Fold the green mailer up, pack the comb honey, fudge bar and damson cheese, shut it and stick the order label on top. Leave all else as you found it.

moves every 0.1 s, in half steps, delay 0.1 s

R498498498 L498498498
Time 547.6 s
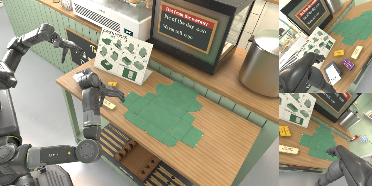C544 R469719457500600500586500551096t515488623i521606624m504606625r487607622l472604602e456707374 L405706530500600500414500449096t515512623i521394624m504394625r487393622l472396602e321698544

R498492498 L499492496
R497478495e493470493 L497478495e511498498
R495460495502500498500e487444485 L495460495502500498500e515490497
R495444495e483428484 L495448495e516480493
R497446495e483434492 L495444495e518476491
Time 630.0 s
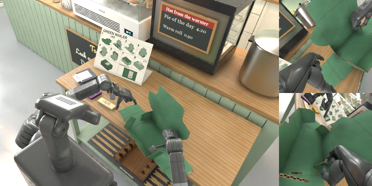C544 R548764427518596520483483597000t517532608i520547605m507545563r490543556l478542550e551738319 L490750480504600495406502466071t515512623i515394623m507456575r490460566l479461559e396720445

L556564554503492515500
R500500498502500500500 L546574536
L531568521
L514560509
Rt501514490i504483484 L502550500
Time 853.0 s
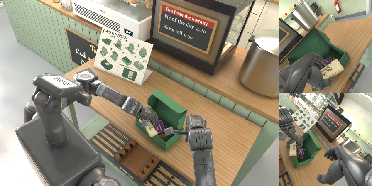C544 R557692393505597525518474595062t515508624i521585625m504585625r487585622l473588609e556693292 L521742436500600500412500452037t515481624i521429625m504429625r487429622l472425609e435702471

hold
L496498501500500500500
Lr500502500l501502500
hold
hold
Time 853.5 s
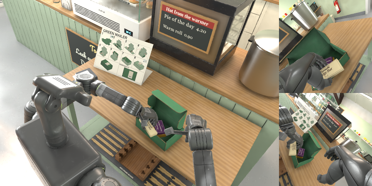C544 R557692393505597525518474595062t515508624i521585625m504585625r487585622l473588609e556693292 L521742436500600500412500452037t515481624i521429625m504429625r488429622l473428609e435702472

L525508528
L552520554
L566532567
L563536560
L551544551
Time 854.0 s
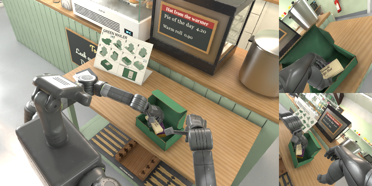C544 R557692393505597525518474595062t515508624i521585625m504585625r487585622l473588609e556693292 L532747446500600500412499452037t515481624i521429625m504429625r488429622l473428609e438703470

L537550538e519514486
L521550525
L512540513
L503530505
L498522500
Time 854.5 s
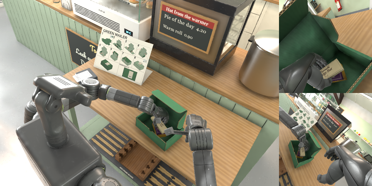C544 R557692393505597525518474595062t515508624i521585625m504585625r487585622l473588609e556693293 L539759454500600500412500452037t515481624i521429625m504429625r488429622l473428609e441707467

L498510500
hold
L498498500
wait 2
Lt500490499i500506499m500503500r500502500
Lt499500500i500501500m500501500r500501500
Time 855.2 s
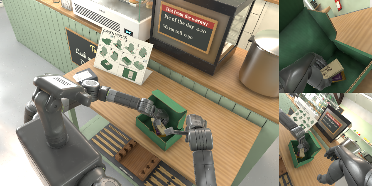C544 R557692393505597525518474595062t515508624i521585625m504585625r487585622l473588609e556694293 L539761454500600500412500452037t515481624i521429625m504429625r488429622l473428609e441709466

Lt500501500i500499500m500499500r500499500l500499500
Lt500501500i500498500m500498500r500498500l500498500
Lt500501500i500497500m500497500r500497500l500497500
Lt500502500i500497500m500497500r500497500l500496500
Lt500506500i500491500m500492500r500491500l500492500
Lt500505500i500493500
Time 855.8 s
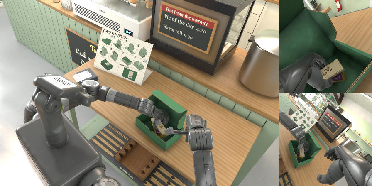C544 R557692393505597525518474595062t515508624i521585625m504585625r487585622l473588609e556694293 L539761454500600500412500452045t515485625i521425626m504425626r488425622l473424609e441709466

Lt500502500l500494500
hold
Ll500498500
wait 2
L495476497
L489454494
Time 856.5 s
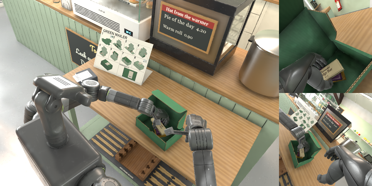C544 R557692393505597525518474595062t515508624i521585625m504585625r487585622l473588609e556694293 L539761454500600500412500452054t515488625i521419626m504419626r488418622l473416609e441709466

L477434481
L462434468e486472518
L441442447e480476518
L428452434500498500500e478484518
L433444439503494496500
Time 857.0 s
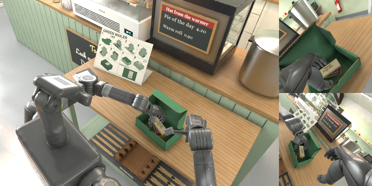C544 R557692393505597525518474595062t515508624i521585625m504585625r487585622l473588609e556693292 L530746445501600500412501452054t515488625i521419626m504419626r488418622l473416609e438703470

L448426455508490489500
L476402477514484482500
L497392495517480479500
L509382506517476477500e532446494
L514386511515476477500e532442492
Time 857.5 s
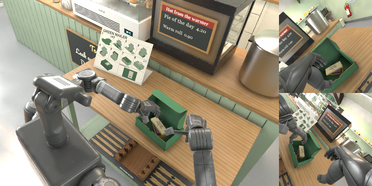C544 R557692393505597525518474595062t515508624i521585625m504585625r487585622l473588609e556694293 L523724438513598511420517442054t515488625i521419626m504419626r488418622l473416609e438697472

L533404529509480486500
L553424550501486496500
L572454570492492509500
L582478580485498515500
L585492585482500519500
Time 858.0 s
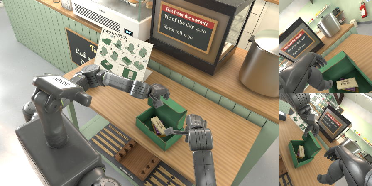C544 R557692393505597525518474595062t515508624i521585625m504585625r487585622l473588609e556693293 L536706450515598515429521433054t515488625i521419626m504419626r488418622l473416609e446686469

L580492578482500519500e548462465
L549494549e531466476
L516496520
L498498502500502498500
hold
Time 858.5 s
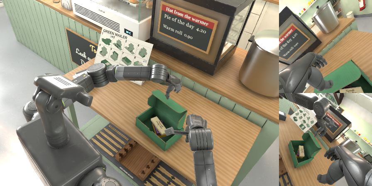C544 R557692393505597525518474595062t515508624i521585625m504585625r487585622l473588609e556693293 L549705462505600505428507431054t515488625i521419626m504419626r488418622l473416609e455679463

hold
L496526499
L495552497
L491566496
L489562494
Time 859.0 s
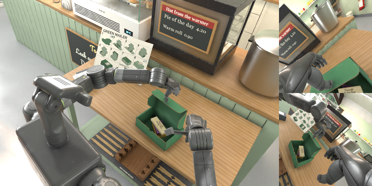C544 R557692393505597525518474595062t515508624i521585625m504585625r487585622l473588609e556693293 L549712462505600505428507431054t515488625i521419626m504419626r488418622l473416609e454682464

L482560488503498496500
L477556483507498493500t500499500e479532512
L468546475515500485500
L460536467521500478500
L459530463526500473500
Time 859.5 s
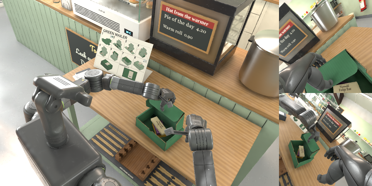C544 R557692393505597525518474595062t515508624i521585625m504585625r487585622l473588609e556694293 L544725458512599512429517432053t515487624i521419626m504419626r488418622l473416609e449691466

L462528466526500471500
L466530468526500471500
L467530471526500471500e481536502
L470532476528500471500e486534497
L472534476528500471500m500501499
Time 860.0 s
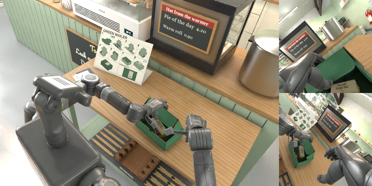C544 R557692393505597525518474595062t515508624i521585625m504585625r487585622l473588609e556694293 L536732450536587534437549440054t515487624i521418626m504418626r488418622l473416609e441701469

L474538478526500471500i500501499
L476540479526500471500t500501499
L477542481526500471500t500501500
L477546481526500475500t500501500m500502500e502542480
L477544481513500486500i500502500e501530484
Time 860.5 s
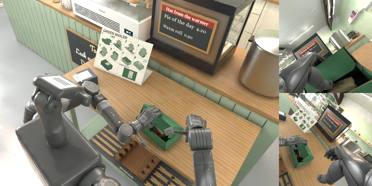C544 R557692393505597525518474595062t515508624i521585625m504585625r487585622l473588609e556694293 L531741446555565552453576455055t515488624i521418625m504418625r488418622l473416609e439712466

L479538481500500502500
L486522487485500515500i500502501
L491506492477500524500t500498500
L493496496474500527500t501496500r500505499l500504500
L493496496474500529500t501492500i500504500l500505500e500480510
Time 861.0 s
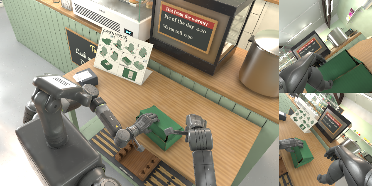C544 R557692393505597525518474595062t515508624i521585625m504585625r487585622l473588609e556694293 L528747442549573547447568449055t515488624i521418626m504418625r488418622l473417609e438716464

L493500496474500529500t501500500i500501500m500501500r500499500l500499500e502478511
L493502494474500529500t500503500e503482507
L493504494474500529500r500497500e503486505
L493504496472500527500i500501499e503486505
L495508497472500527500m500502500
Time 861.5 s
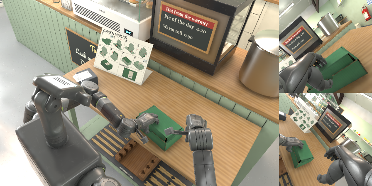C544 R557692393505597525518474595062t515508624i521585625m504585625r487585622l473588609e556693293 L526749440528592527433539437055t515487624i521418626m504417625r488418622l473417609e438712466

L494510499474500529500m500503500
L496514499474500529500
L498516500474500525500i500500501
L498512500482500517500m500503500
hold
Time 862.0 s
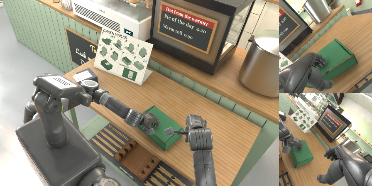C544 R557692393505597525518474595062t515508624i521585625m504585625r487585622l473588609e556693293 L525753439505600505428507431054t515488624i521419625m504418625r488418622l473417609e439710467

hold
hold
L493474494
L487446491e507472507
L489422492m501500500e510460510
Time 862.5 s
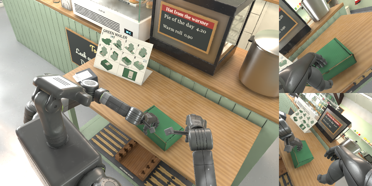C544 R557692393505597525518474595062t515508624i521585625m504585625r487585622l473588609e556694293 L524750438504600503428505431053t515488624i521419626m504420625r488418622l473417609e440709467

L489428494m500499500e511464508
L491452494m500498500
hold
hold
hold
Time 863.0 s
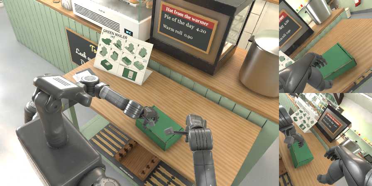C544 R557692393505597525518474595062t515508624i521585625m504585625r487585622l473588609e556694293 L523738437504600504428505431054t515488624i521419626m504419625r488418622l473417609e442703468

hold
Li500498500m500501500
Lt500506501i499492501m500512495r500507499l500501500
Lt500514501i497484500m501530479r501526488l502517498
Lt500520499i495481498m502534461r502538468l506538484
Lt500518498i495485497m502522458r502532455l506541463
Lm501508476r501515464l503524458
